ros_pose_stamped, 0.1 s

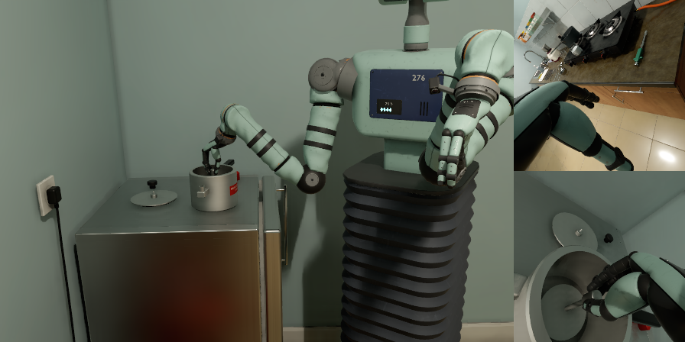R 223 -550 963, 0 0 -100, -6 -100 0, 10, tips 13 27 104, 20 48 105, 5 51 106. L 528 224 1144, 0 0 -100, -100 0 0, 81, tips 13 10 103, 18 -89 104, 3 -90 105. Base. Camera 1266 374 1349, -78 -56 -27, -58 82 -3
right_pose: {position: {x: 0.2227, y: -0.5500, z: 0.9629}, orientation: {x: -1.000, y: 0.031, z: 0.002, w: 0.001}}
right_gripper: {position: 0.0097}
right_thumb: {thumb_x: 0.0130, thumb_y: 0.0271, thumb_z: 0.1043}
right_index: {index_x: 0.0197, index_y: 0.0481, index_z: 0.1054}
right_middle: {middle_x: 0.0050, middle_y: 0.0507, middle_z: 0.1058}
left_pose: {position: {x: 0.5283, y: 0.2238, z: 1.1438}, orientation: {x: 0.707, y: -0.707, z: -0.002, w: 0.001}}
left_gripper: {position: 0.0806}
left_thumb: {thumb_x: 0.0128, thumb_y: 0.0103, thumb_z: 0.1033}
left_index: {index_x: 0.0178, index_y: -0.0890, index_z: 0.1043}
left_middle: {middle_x: 0.0035, middle_y: -0.0895, middle_z: 0.1052}
base: {forward: 0.0000, left: 0.0000, turn_left: 0.000}

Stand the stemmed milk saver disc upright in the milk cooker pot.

right_pose: {position: {x: 0.2236, y: -0.5498, z: 0.9464}, orientation: {x: -1.000, y: 0.031, z: -0.001, w: 0.001}}
right_gripper: {position: 0.0000}
right_thumb: {thumb_x: 0.0134, thumb_y: 0.0412, thumb_z: 0.0994}
right_index: {index_x: 0.0188, index_y: 0.0421, index_z: 0.1032}
right_middle: {middle_x: 0.0048, middle_y: 0.0419, middle_z: 0.1018}
left_pose: {position: {x: 0.5286, y: 0.2240, z: 1.1439}, orientation: {x: 0.707, y: -0.707, z: -0.002, w: 0.001}}
base: {forward: 0.0000, left: 0.0001, turn_left: 0.000}
